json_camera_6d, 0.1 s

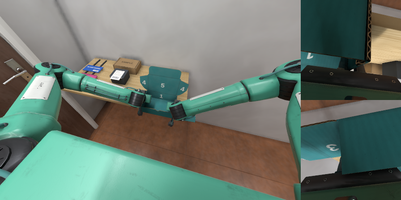R 166 38 696, 16 -7 98, -97 -19 15, 12. L -33 -25 731, 19 -9 98, -97 -20 17, 13. Base. Head 15 51. Camera 587, 0 -63 -78
{"right": {"position": [0.166, 0.038, 0.696], "rotation": [-0.174, 0.980, 0.097, -0.971, -0.187, 0.149], "gripper": 0.012}, "left": {"position": [-0.033, -0.025, 0.731], "rotation": [-0.181, 0.976, 0.123, -0.966, -0.200, 0.166], "gripper": 0.013}, "base": [0.000, 0.000, 0.000], "head": [0.262, 0.888]}

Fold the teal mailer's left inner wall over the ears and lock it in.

{"right": {"position": [0.167, 0.040, 0.699], "rotation": [-0.169, 0.979, 0.112, -0.972, -0.184, 0.149], "gripper": 0.012}, "left": {"position": [-0.031, -0.022, 0.734], "rotation": [-0.177, 0.976, 0.125, -0.967, -0.196, 0.164], "gripper": 0.010}, "base": [0.000, 0.000, 0.000], "head": [0.262, 0.888]}
